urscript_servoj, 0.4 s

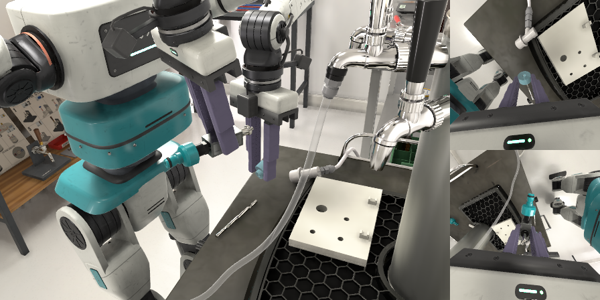R joints 148 34 -131 106 -40 68 159, 416 -127 1127, 5 21 -98, -94 35 2, 26. L joints 107 20 -103 107 103 -74 -21, 391 14 977, 3 -9 -100, 96 -27 5, 32. Torso joints 378. Base. Camera 729 -500 1417, -54 65 -54, 80 60 -7
servoj([2.5875, 0.5909, -2.2894, 1.8525, -0.7024, 1.1844, 2.7804]) # right
rq_move(204) # right
servoj([1.8740, 0.3467, -1.7934, 1.8733, 1.7953, -1.2907, -0.3665]) # left
rq_move(192) # left
set_torso([0.378])
set_base([0.000, 0.000, 0.0000])

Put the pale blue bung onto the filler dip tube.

servoj([2.5885, 0.5927, -2.2891, 1.8523, -0.7015, 1.1858, 2.7795]) # right
rq_move(255) # right
servoj([1.8848, 0.1547, -1.9059, 1.6124, 1.9678, -1.4742, 0.1752]) # left
rq_move(212) # left
set_base([0.000, 0.000, 0.0001])
